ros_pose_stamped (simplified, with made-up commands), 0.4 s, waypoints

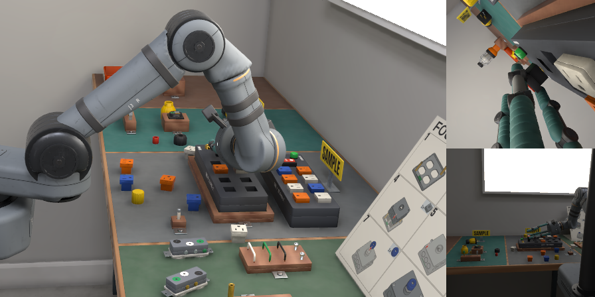R 554 239 916, -1 97 -26, 0 -26 -97, 39. Base. Camera 229 -1182 1425, 21 91 -34, 98 -20 7
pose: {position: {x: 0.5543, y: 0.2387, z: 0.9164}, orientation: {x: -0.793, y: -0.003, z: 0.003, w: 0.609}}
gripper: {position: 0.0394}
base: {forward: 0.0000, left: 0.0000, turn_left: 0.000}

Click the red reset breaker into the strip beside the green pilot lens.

pose: {position: {x: 0.5538, y: 0.2402, z: 0.9081}, orientation: {x: -0.802, y: 0.000, z: -0.001, w: 0.598}}
gripper: {position: 0.0371}
base: {forward: 0.0000, left: -0.0002, turn_left: 0.000}
